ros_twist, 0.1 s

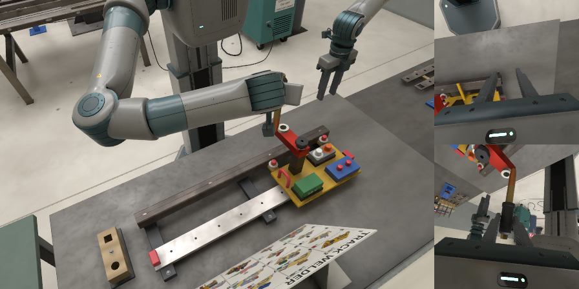R 477 -6 353, -50 64 -58, -77 -63 -4, 34. L 424 284 177, 0 0 -100, 4 100 0, 50. Base. Camera 926 -448 835, -58 30 -76, 51 86 -5

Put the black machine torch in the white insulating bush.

right_twist: {linear: {x: 0.001, y: 0.056, z: -0.053}, angular: {x: 0.08, y: 0.05, z: -0.06}}
right_gripper: {position: 0.000}
left_twist: {linear: {x: 0.000, y: 0.000, z: 0.000}, angular: {x: 0.00, y: 0.00, z: 0.00}}
left_gripper: {position: 0.050}
cmd_vel: {linear: {x: 0.000, y: 0.000}, angular: {z: 0.00}}
